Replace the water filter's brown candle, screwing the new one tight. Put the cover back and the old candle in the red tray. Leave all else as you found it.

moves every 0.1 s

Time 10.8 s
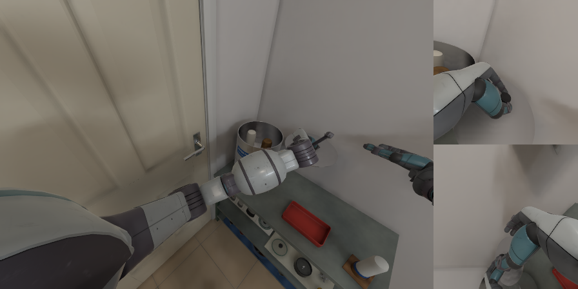C542 R632590347461520590589535530076t522510653i530606654m506607655e626633194 L616627395580554525529500404011t521463653i524419654m509444578e474634323

R475497525490489486500 L498557501500502500500e490514485
R475497524490489486500 L498558499500502500500e491514485
R474497524490489486500 L498558499500502499500t506471490e493513486
R475496524490489486500 L499556501500502499500e496511487
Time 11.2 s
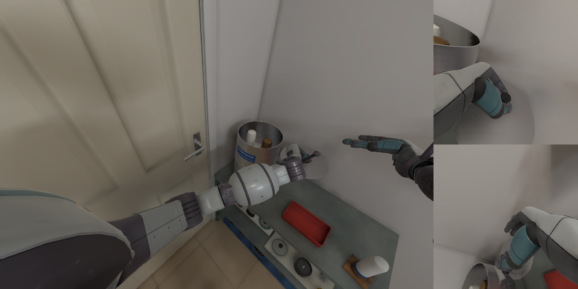C542 R623590356455538581589524538076t522510653i530606654m506607655e636624206 L616647395581554523527500404011t521463653i524419654m509444578e471639317

R475496524490489486500 L499556501500502500500e499509486
R474497524490489487500 L499557500500502500500e502509486
R474497524490489487500 L499557499e504508485
R473498525490489486500 L498557500500501500500e508508485
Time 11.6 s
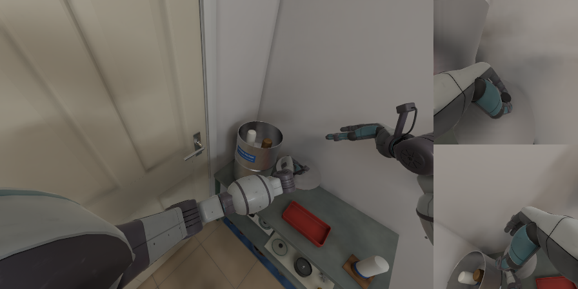C542 R613589365453557567586513549076t522510653i530606654m506607655e641616223 L616670395582554520524500403011t521463653i524419654m509444578e472642312

R474497525491489486500 L498556500e511507485
R474497525491490486500 L498554500e514505486
R473498525490490487500 L499547499e515504487
R473496525490489487500 L499536500
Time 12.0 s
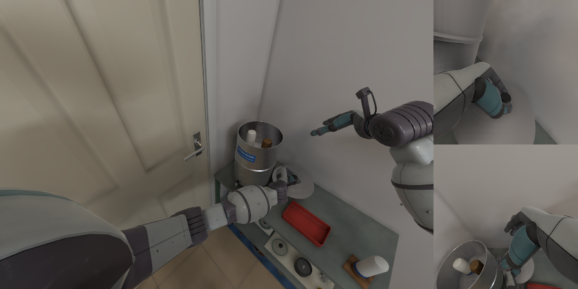C542 R601589376458576550579504561076t522510653i530606654m506607655e641608241 L616695395582554520523500403011t521463653i524419654m509444578e477644306

R473497525490489486500 L499525500
R473499525490489486500 L498518500
R472500525491490486500 L500508500
R471503525491490486500 L499503500
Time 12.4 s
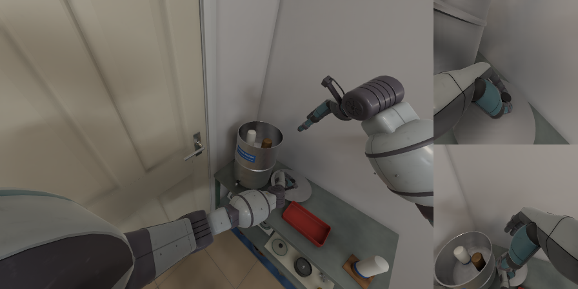C542 R591589386467589533569499572076t522510653i530606654m506607655e637599260 L616702395582553520523500403011t522463653i524419654m509444578e481645304

R471510526490490486500
R470517527490489487500
R470527528491489487500e480487535
R470534527491490487500
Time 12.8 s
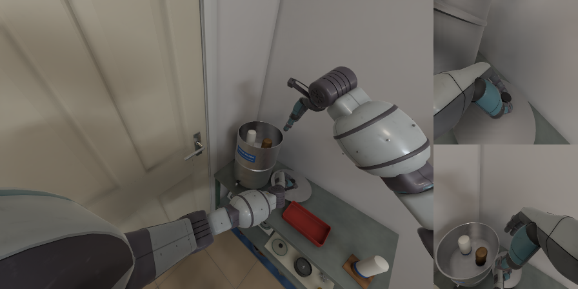C542 R581595395479596517558498581076t522510653i530606654m506607655e629593276 L616702395582554520524500403011t522463653i524419654m509444578e481645304

R471538527492491487500
R471539525492491488500
R476536521494492490500
R481527517496494493500
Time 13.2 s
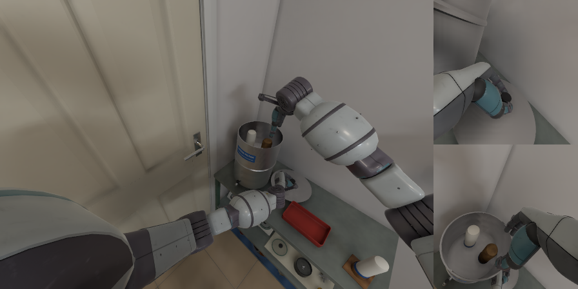C542 R569612405496600502546500589076t522510653i530606654m506607655e618592287 L616702395582554520524500403011t523463653i524419654m509444578e481645303

R490515510498497496500
hold
hold
hold
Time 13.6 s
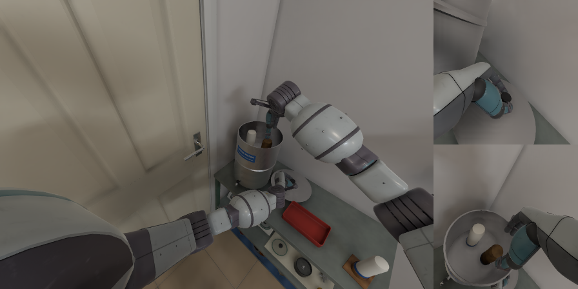C542 R566616408500600500543500590076t522510653i530606654m506607655e615592290 L615702395582554520524500403011t523463653i524419654m509444578e481645303

hold
hold
hold
R500501501
hold
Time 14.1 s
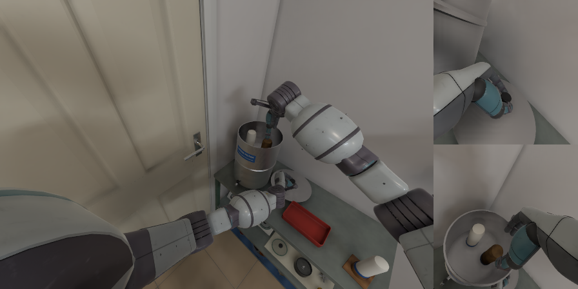C542 R566616408500600500543500590076t522510653i530606654m506607655e615592290 L615702395582554520524500403011t523463653i524419654m509444578e481645303

R500501500
hold
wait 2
R500501500500507500500
R500502500500514500500e492499507
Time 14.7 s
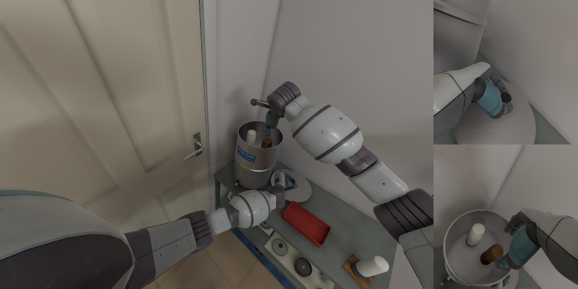C542 R566616408500600500546500589076t522510653i530606654m506607655e615592290 L615702395582554520524501403011t523463653i524419654m509444578e481645304

R499503500500518500500
R499502500500518499500
R499503499500518499500
R500503499500518499500
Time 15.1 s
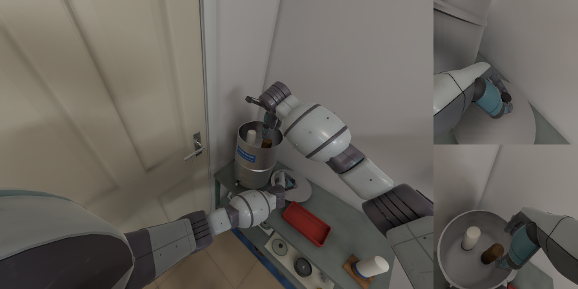C542 R566617407500600500567500574076t522510653i530606654m506607655e610593294 L615702395582554520524500403011t523463653i524419654m509444578e481645303

R500503499500518500500
R500502499500518500500e485498510
R499502500500518499500e489492511
R500502500500518499500e492485512
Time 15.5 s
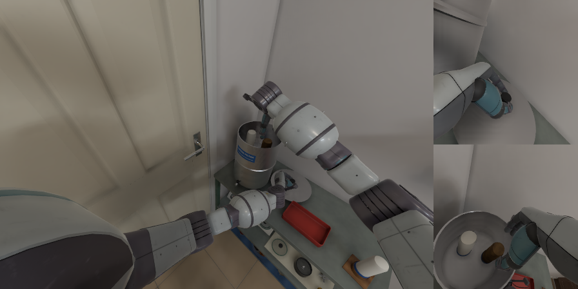C542 R566618407500600501583500555076t522510653i530606654m506607655e604592297 L615702395582554520524501403011t523463653i524419654m509444578e481645303

R499504499499517500500e493484512
R501502499500517500500e493483512
R501502499500517500500e493483512
R500502500500516500500e493484511
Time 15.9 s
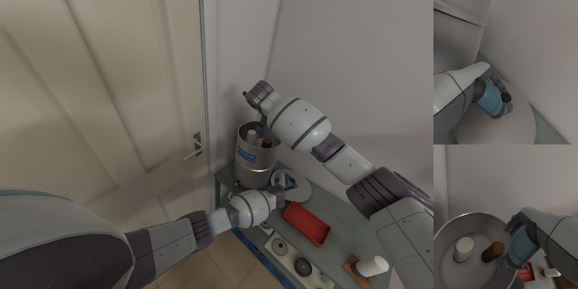C542 R566620406500600501594500533076t522510653i530606654m506607655e601586302 L615702395582554520524501403011t523463653i524419654m509444578e481645304

R499501500500510500500
hold
hold
hold
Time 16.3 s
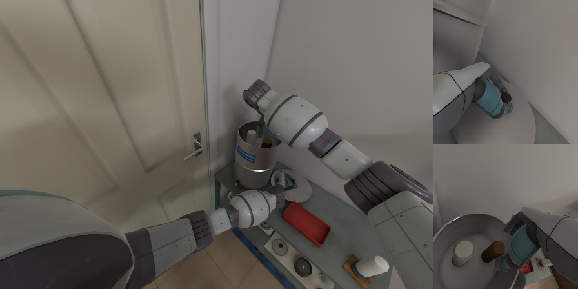C542 R566620406500600501597500525076t522510653i530606654m506607655e600584304 L615702395582554520524500403011t523463653i524419654m509444578e481645303

hold
R500514502t500503500i500495500m500496500e503494501
R500527502t500505500i500494500m500495500e506490501
R501532502i500494500m500495500e506491500
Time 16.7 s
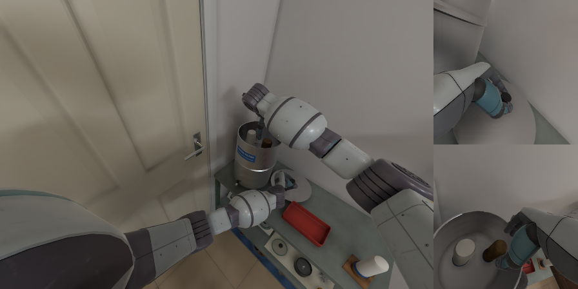C542 R566625407500600500597500525070t522512653i530602654m506604655e601582304 L615702395582554520524501403011t523463653i524419654m509444578e481645304

R501526501t500504500i500495500m500495500e502498499
R500520500t500504500i500495500m500495500e500504499
R500516500t500504500i500495500m500495500
R500509500t500504500i500496500m500495500
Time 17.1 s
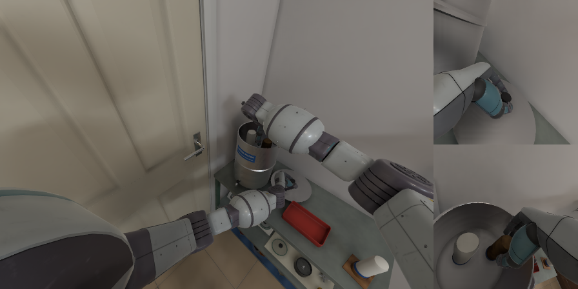C542 R566634407500600500597500525059t522517653i530596654m506597655e602582303 L615702395582554520524500403011t523463653i524419654m509444578e481645303

R500502500500500500500t500504500i500496500m500495500
R500500500t500504500i500496500m500495500
Rt500504500i500496500m500495500
Rt500504500i500501500m500495500
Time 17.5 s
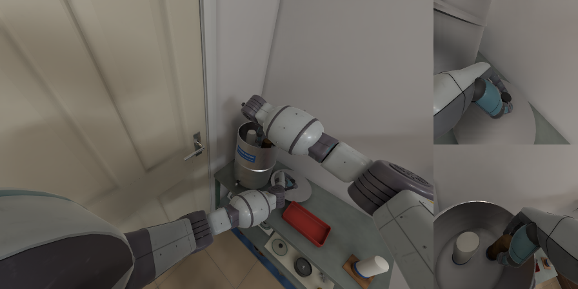C542 R566635407500600500597500525049t522522653i530592654m506591655e601583303 L615702395582554520524501403011t523463653i524419654m509444578e481645303

Rt499504500m499500500
Rt499504500m500501500
Rt500504500
Rt500504500
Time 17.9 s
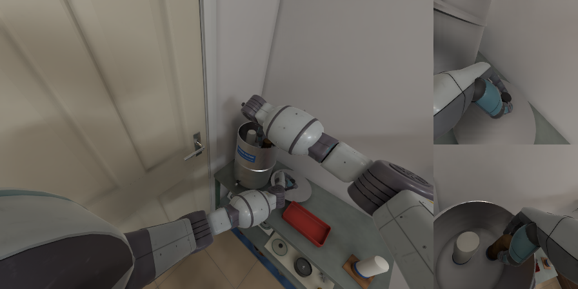C542 R566635407500600500597500525046t521526653i530594654m506592655e601583303 L615702395582554520524501403011t523463653i524419654m509444578e481645303

Rt500501500
Rt501510498i500494499m500495498
Rt502521495i500486498m500491497
Rt503530491i500481496m500488496
Rm500489497
Ri499482496m501488497
R501500501500498500500
R501500501500494500500
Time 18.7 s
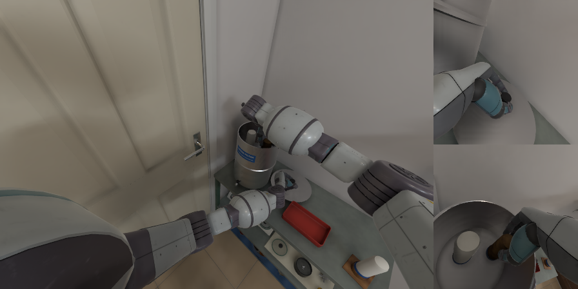C542 R566635407500600500597500526041t522529653i530591654m506591654e602583303 L615702395582554520524501403011t523463653i524419654m509444578e481645303

R501500500500491500500
R501500500500490500500
R500500501500489500500
R500500502500488500500t498529491m500491497
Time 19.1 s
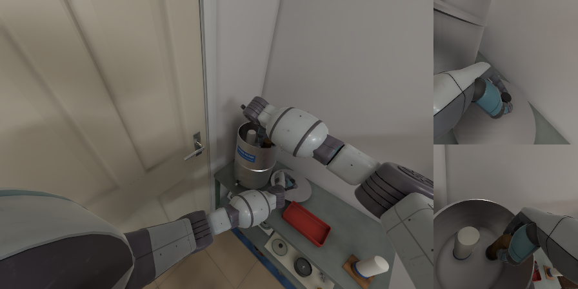C542 R566635407500600500593500536040t525529653i529591654m506589654e605583301 L615702395582554520524501403011t523463653i524419654m509444578e481645304

R500500502500486500500
R500500501500484500500
R500500501500483500500t496529492
R500500501500485500500e515495492
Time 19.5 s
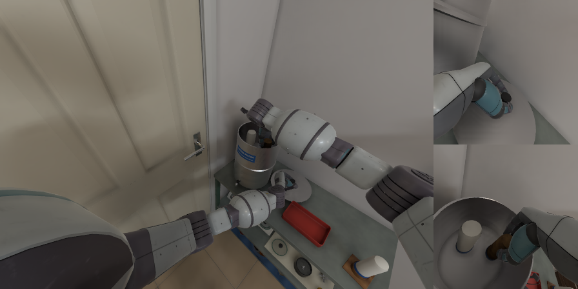C542 R566635407501600500584500555040t525529653i529591654m505589654e610582298 L615702395582554520524501403011t522463653i524419654m509444578e481645304

R500500501500487501500
R500500501500488501500t496529491i501482496
R500500501500488500500
R500500501500488500500
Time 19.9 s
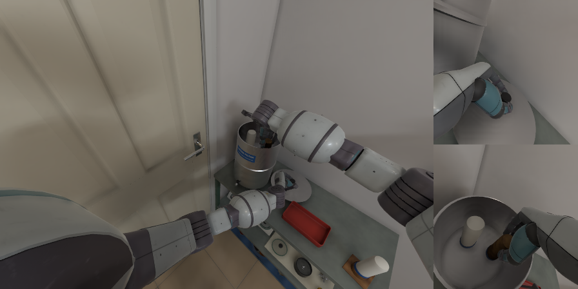C542 R566635406500600500574500568041t521529653i530591654m505590654e615581295 L615702395582554520524501403011t523463653i524419654m509444578e481645303

R500500500500478500500
R500501500500460501500e531492477
R501501499500449501500t502529492m501489497
R502501499500449501500e533481476
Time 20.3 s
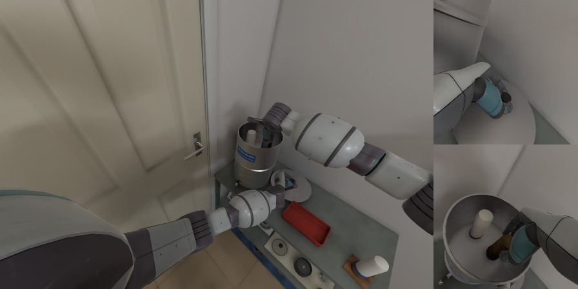C542 R565635407501600500535500594041t518529653i530590654m505591654e625578289 L615702395582554520524501403011t522463653i524419654m509444578e481645304

R501501499500452501500
R501501500500457501500
R501501500499461501500
R501501500500464501500e504494499
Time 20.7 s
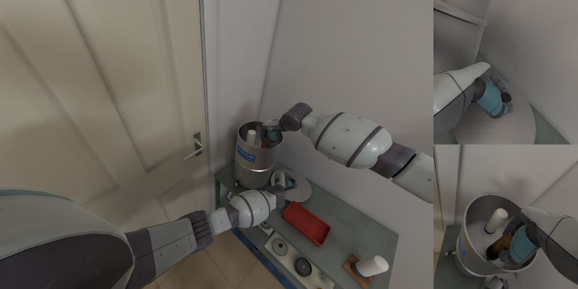C542 R566635406501600500482500598041t519528653i530590654m505590654e632573284 L615702395582554520524500403011t522463653i524419654m509444578e481645304

R501501501500465501500t504530492
R501501501499465501500
R500500501499464501500
R500500501499463501500
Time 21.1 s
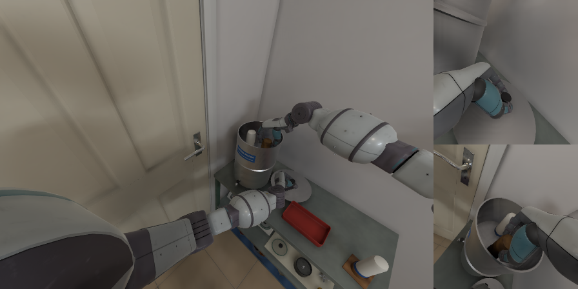C542 R566634406501600500438500578041t520528653i530590654m505590654e630573286 L615702395582554520524501403011t523463653i524419654m509444578e481645304

R500500501499461500500
R500499501499459500500e471497528 Lt504472490i504529489
R500499501499456500500
R500498501499452500500
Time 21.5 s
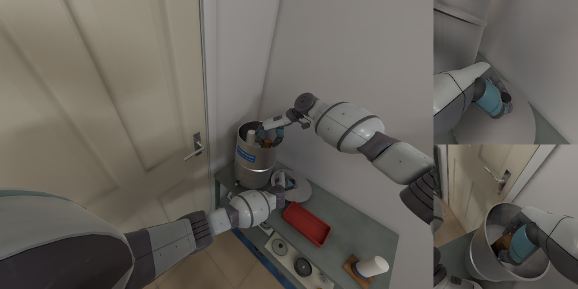C542 R566634406500600501406500535041t520529653i530590654m505590654e619574295 L615702395582554520524501403011t522464653i523420654m509444578e481645303

R500497501499450499500e440484544
R499497501499454499500
R499496501499462499500
R499496500499477499500
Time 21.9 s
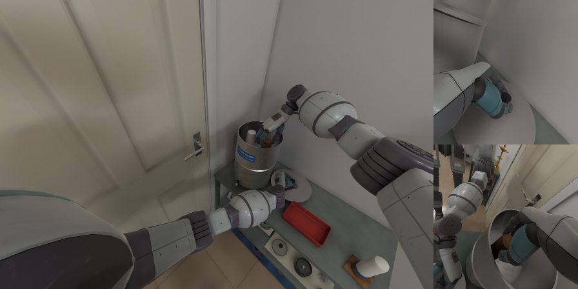C542 R567634406499600501406499466041t521529653i530590654m505590654e597569310 L615702395582554520524501403011t522464653i523420654m509444578e481645303

hold
hold
hold
R499497500t501516497i499492499m501495499
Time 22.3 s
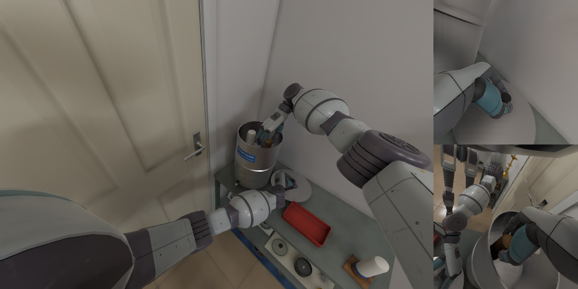C542 R567634406500600500409500459041t521528653i530590654m505590654e591567312 L615702395582554520524501403011t522464653i523420654m509444578e481645303

R499498500500501500500t501500500i500499500m500499500
R499499500500502500500t500499500i500501500m500501500
R500499500500505500500
R500498500500517500500t500500499i500501500m500501500
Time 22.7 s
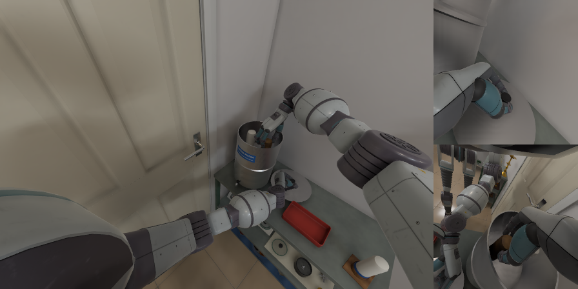C542 R567634406500600500408500460045t521526653i530591654m505591655e592567312 L615702395582554520524501403011t522464653i523420654m509444578e481645303

R500498499500531500500i500501500m500502500e552510472
R500498498501543500500t500497500i500505500m500505500
R500498498501548501500t500494500i500506500e564510456 Lt503472491
R499499498501548502500e556503459
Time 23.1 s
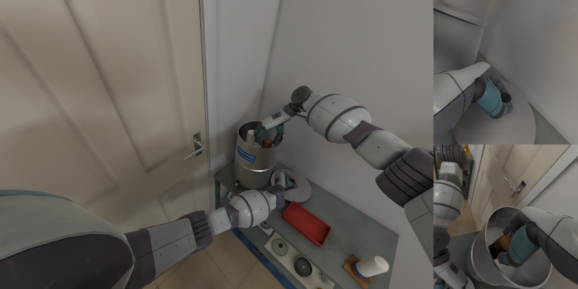C542 R566633406502600499401502513053t521522653i530596654m505595654e614571300 L615702395582554520524501403011t522464653i523420654m509444578e481645304

R499498499502544502500t501497500
R498499500502541501500t501500500i499499500e537491470
R498501500501537501500
R499500500501534502500i500498500
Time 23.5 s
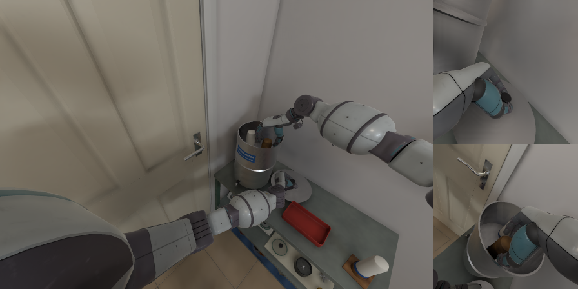C542 R566632406501600499424502565056t521520653i530597654m505596654e628568288 L615702395582554520523501403011t522464653i523420654m509444578e481645304

R500500500502532501500e517482488
R500500500502532500500e513475493
R499499500501532500500
R499501500500532500500
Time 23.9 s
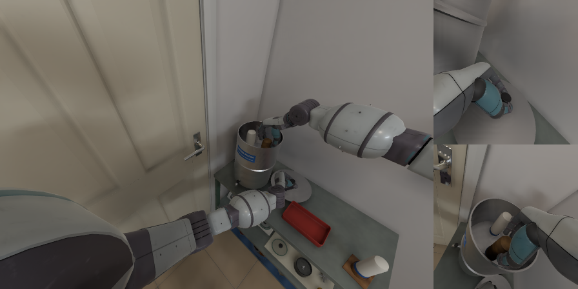C542 R566632406500600500460500592055t521520653i530596654m505596654e633560285 L615702395582554520524501403011t522464653i523420654m509444578e481645304

R499501501500532500500e498494503
R500501501501535500500
R500499502501538500500
R500501501501541499500e483505516
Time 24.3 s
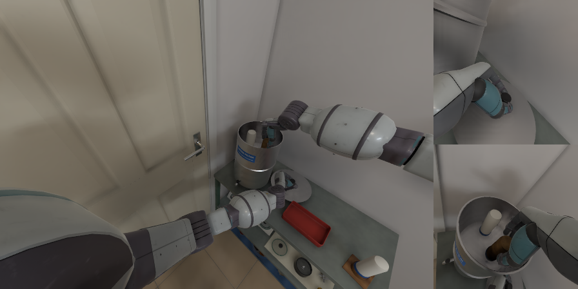C542 R566632406499600500508500600055t521520653i530596654m505596654e631560287 L615702395582554520524501403011t522464653i523420654m509444578e481645304

R499501502500547499500
R499501502500553499500e464506530
R499502502500557499500
R500501502499556498500e452508535
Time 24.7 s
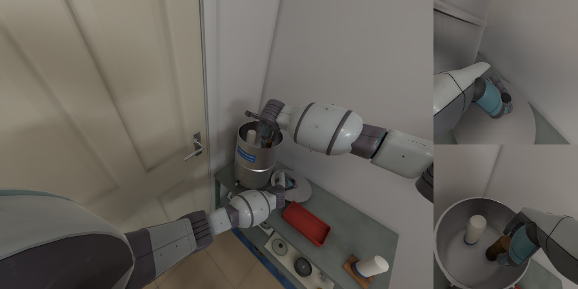C542 R566633407498600501563501578055t521520653i530596654m505596654e620563297 L615702395582554520524501403011t522464653i523420654m509444578e481645304

R500504501499548498500
R500504500499537498500
R501504499499521498500
Lt502471490
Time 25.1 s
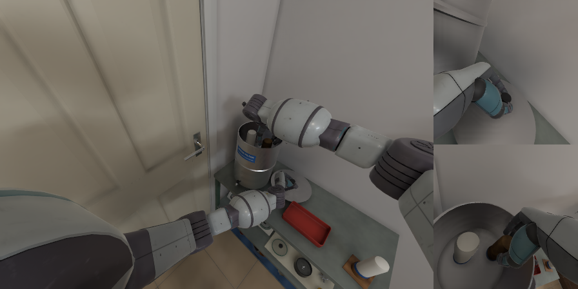C542 R566633407499600501596500528055t521520653i530596654m505596654e606567306 L615702395582554520524500403011t522464653i523420654m509444578e481645303

R501501500499501499500
hold
R500501500
Rt500504500i500497500m500496500
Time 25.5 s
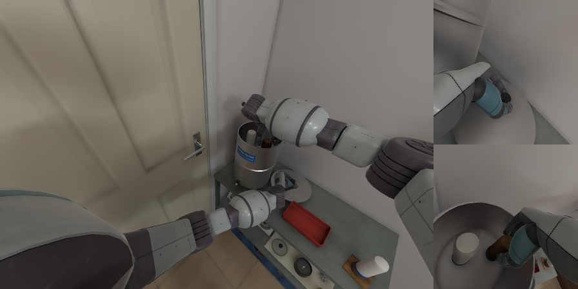C542 R566634407500600500597500525055t521520653i530596654m505596654e605567306 L615702395582554520524500403011t522464653i523420654m509444578e481645303

R500501500t500505500i500496500m500495500
R501502500500499500500i500496500m500495500
Rt500504500i500496500m500495500
R500502500500499500500t500503500i500496500m500495500
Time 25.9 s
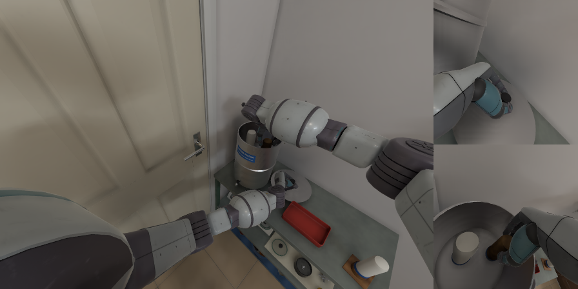C542 R566634407500600500597499526046t522525653i530591654m505590654e605567306 L615702395582554520524500403011t522464653i523420654m509444578e481645303

R500501501500498500500t500498500i500501500m500495500
R499501500500491500500t500506499i500497499m500498499
R499500500500481500500t501518497i499489498m501495498e518492490
R499500500499466501500t502529493i499482496m501492497
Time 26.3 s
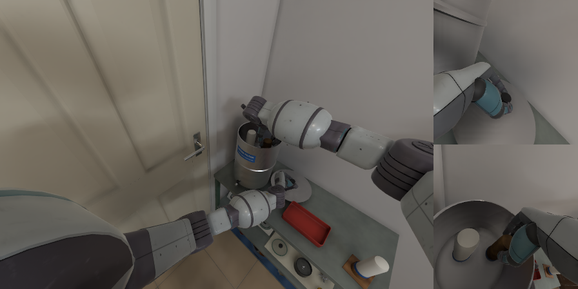C542 R566635407501600500593499538042t522527653i530590654m505589654e608566304 L615702395582554520524500403011t522464653i523420654m509444578e481645303

R500500500499453501500t502528493i499482496m501490497e542487474
R500500499500445501500t503529492i500481496m501488497
R500500498500442501500e544490466
R500500499500446501500
